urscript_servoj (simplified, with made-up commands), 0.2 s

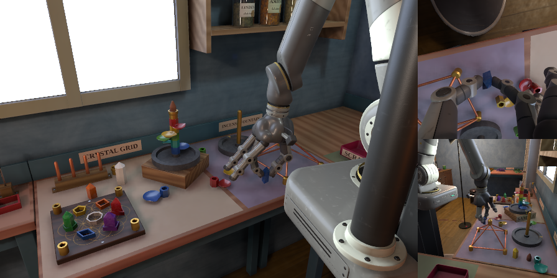R joints -9 16 1 140 7 27 -99, 398 89 57, 0 10 -99, 1 99 10, 12, tips 0 -20 175, 30 112 166, 0 16 178, -30 110 169. Torso joints 768. Camera -316 446 519, 88 -23 -42, -25 -97 -1
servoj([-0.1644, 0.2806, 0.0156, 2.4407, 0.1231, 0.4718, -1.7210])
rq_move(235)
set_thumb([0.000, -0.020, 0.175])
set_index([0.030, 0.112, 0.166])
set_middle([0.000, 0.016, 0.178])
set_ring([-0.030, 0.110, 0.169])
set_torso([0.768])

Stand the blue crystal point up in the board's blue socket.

servoj([-0.2754, 0.2300, 0.0016, 2.4384, 0.0906, 0.5143, -1.5367])
rq_move(255)
set_thumb([0.000, -0.013, 0.173])
set_index([0.030, 0.104, 0.171])
set_middle([0.000, 0.005, 0.174])
set_ring([-0.030, 0.108, 0.170])
